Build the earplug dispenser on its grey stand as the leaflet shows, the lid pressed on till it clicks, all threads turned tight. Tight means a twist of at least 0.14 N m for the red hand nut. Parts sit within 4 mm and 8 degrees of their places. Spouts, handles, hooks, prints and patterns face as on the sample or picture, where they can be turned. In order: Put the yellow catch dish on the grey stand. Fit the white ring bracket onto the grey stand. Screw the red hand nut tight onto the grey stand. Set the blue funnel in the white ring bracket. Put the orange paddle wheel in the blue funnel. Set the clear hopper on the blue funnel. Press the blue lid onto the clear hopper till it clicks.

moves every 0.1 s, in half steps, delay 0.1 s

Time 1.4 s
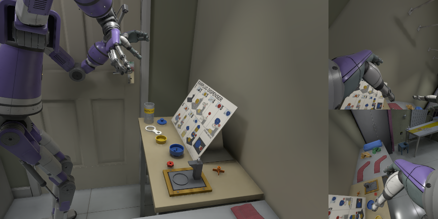C524 R473535431569572496475518405096t515488623i521606624m504606625r487607622e426465397 L464522512538515409413538470096t515512623i521394624m504394625r487393622e371577549

hold
B500499500
B500495499
B501491498
B501486498
B501481497
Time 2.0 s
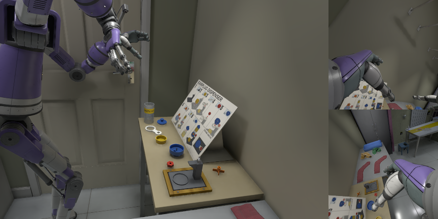C524 R474535428570572495475518405096t515488623i521606624m504606625r487607622e428465394 L466522510538515409412538470096t515512623i521394624m504394625r487393622e373577546

B502477497
B502473496
B502470495
B502467494
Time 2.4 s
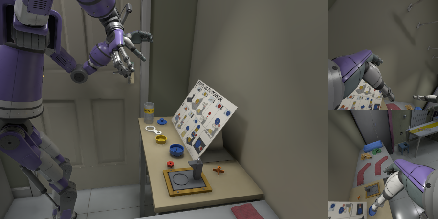C524 R479535420569572495474518405096t515488623i521606624m504606625r487607622e431465387 L471522502537515408412538471096t515512623i521394624m504394625r487393622e378577540

B502465494
B503463494
B503462494
B503461494
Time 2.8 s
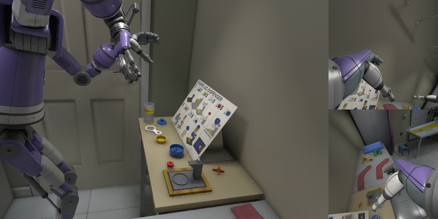C524 R487535404569572493472518406096t515488623i521606624m504606625r487607622e440465370 L481522486535515408412538473096t515512623i521394624m504394625r487393622e391577524

B502462494
B502463494
B502463494
B503465495
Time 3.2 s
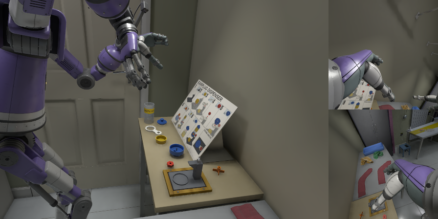C524 R494535390569572492471518406096t515488623i521606624m504606625r487607622e445465358 L489522472534516407411538474096t515512623i521394624m504394625r487393622e398577513

B503468495
B502470495
B501473496
B501477497
